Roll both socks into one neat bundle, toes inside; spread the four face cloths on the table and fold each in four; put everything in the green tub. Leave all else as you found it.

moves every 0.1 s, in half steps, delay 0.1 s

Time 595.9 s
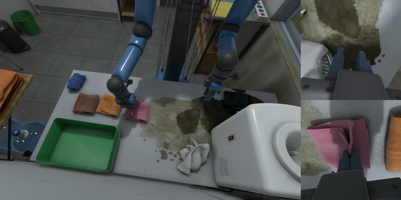C563 R478689331522597496404522515006e495618406 L580664334497598479516521596029e613624418

R495510507
hold
hold
hold
R494504501500500500531
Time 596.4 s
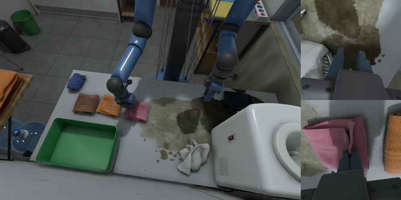C563 R477690332522597496404522515006e494618407 L580664334497598479516521596029e613624418

R488510502
R486508503
R488502502
R488496502
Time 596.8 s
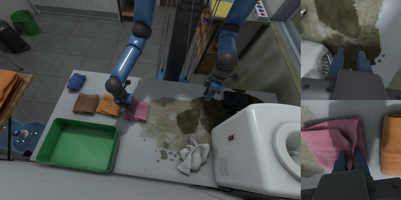C563 R475692332522597496404522515027e494618406 L580664334497598479516521596029e613624418

R490492502
R492488502
R492484502
R496476501
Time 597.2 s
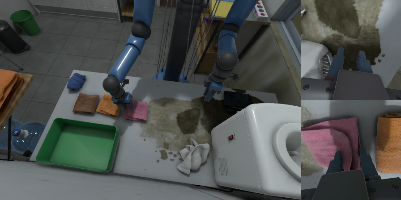C563 R473690333522597496404522515037e493618406 L580664334497598479516521596029e613624418

R498466500
R500456500
R500452502
R502470502
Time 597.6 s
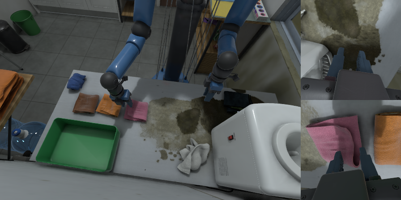C563 R472682333522597496404522515037e493618407 L580664334497598479516521596029e613624418

R500490500
hold
hold
L497502495502492502496
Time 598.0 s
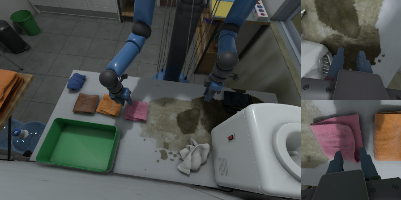C563 R473679333522597496404522515037e493618407 L580664334497598479516521596029e613624418

L494506491501484504500
L491508485501476506500
L490510482502470508500
L487512478502466510500
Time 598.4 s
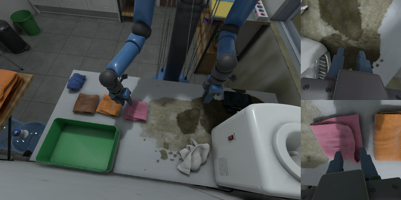C563 R472679333522597496404522515037e493618407 L578666332496598480501520598026e612624416

L487512476502466510500
L487512478502466510500
L487510478500466510500
L488510480500466508500
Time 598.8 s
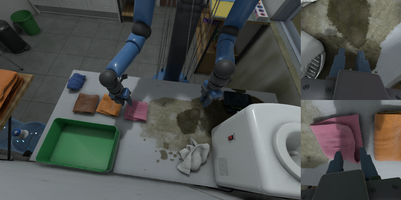C563 R472679333522597496404522515037e493618407 L575668327494598480474518595025e610623412

L488510480502466508500
L487512478502466510500
L487512478502466510500
L487510478502466510500
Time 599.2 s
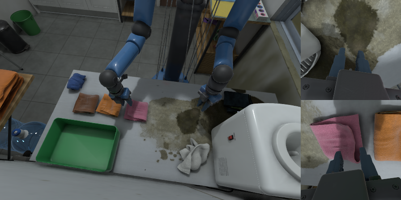C563 R472679333522597496404522515037e493618407 L572671321493598479447514583025e608623407

L487510478500466510500
L487512478500466510500
L487512478502468510500
L489512478502468508500
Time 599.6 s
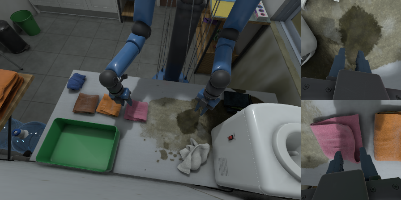C563 R472679333522597496404522515037e493618407 L569674316491597478426508567025e606622403

L489512476502466508500
L488514472500466508500
L488514468497466507500
L488516468495466507500
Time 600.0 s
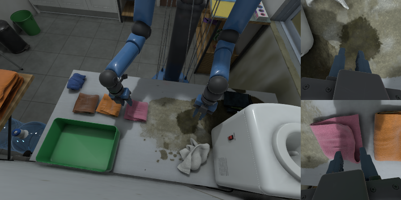C563 R472679333522597496404522515037e493618407 L567677311492597476413504548025e604621399

L489516467495466507500
L491518467497466505500
L489518465497466505500
L489518465495466507500
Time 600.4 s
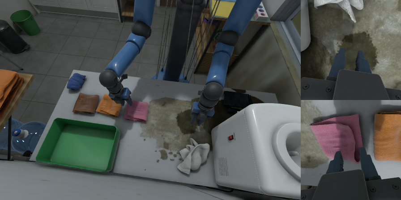C563 R472679333522597496404522515037e493618407 L565681304494596472403501524025e602620394

L491516467495466507500
L489516467495464505500
L489516467495464505500
L489516467497466507500
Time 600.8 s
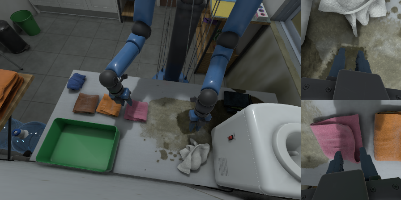C563 R472679333522597496404522515037e493618407 L562686295499594467400496493025e597616385

L491516467497468507500
L493514473497474505500
L497510482496480503500
L498504492498490502500
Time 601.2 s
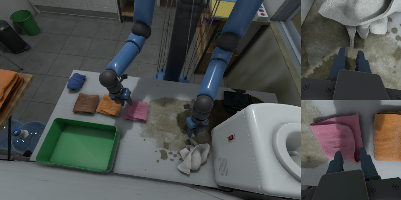C563 R472679333522597496404522515037e493618407 L560689290502594465403493475025e594613380

hold
L500498500
L500498500500500500500
L500500500
L500506498
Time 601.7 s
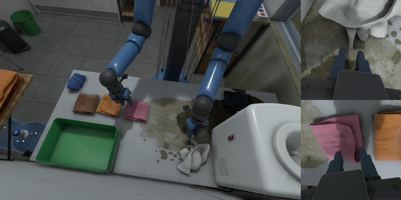C563 R472679333522597496404522515037e493618407 L560689289502594465404492472025e593612378

L501510496
L500516492
L500522492
L502522489
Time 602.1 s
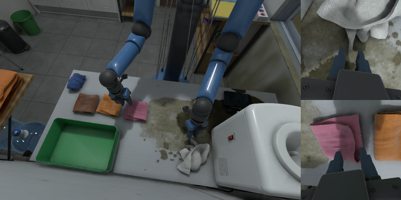C563 R472679333522597496404522515037e493618407 L560691288502594465404492472025e592611377

L502522489
L500518492
L501512496
hold
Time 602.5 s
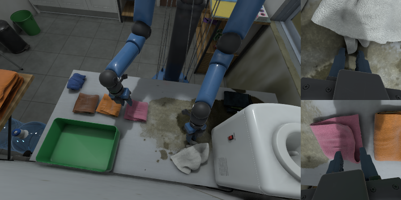C563 R472679333522597496404522515037e493618407 L560696286502594465404492472025e591608372

L500500500
hold
hold
L500500500500500500475
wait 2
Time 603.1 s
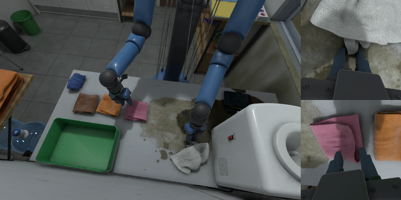C563 R472679333522597496404522515037e493618407 L561697285502594465404492472025e590607371

hold
hold
hold
hold
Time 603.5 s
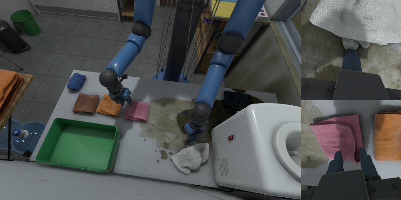C563 R472679333522597496404522515037e493618407 L561697285502594465404492472000e590607371

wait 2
L499498504500500500528
L500494508
L498492511
L498488513
L497488515
